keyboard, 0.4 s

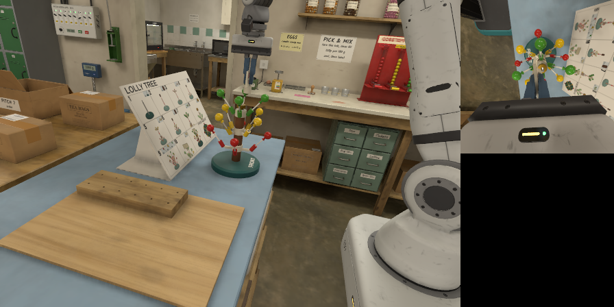R 65 123 803, 0 100 0, -98 0 20, 4. Base. Camera 421, 3 42 91, 100 -8 0

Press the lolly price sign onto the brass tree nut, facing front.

> w1 x4
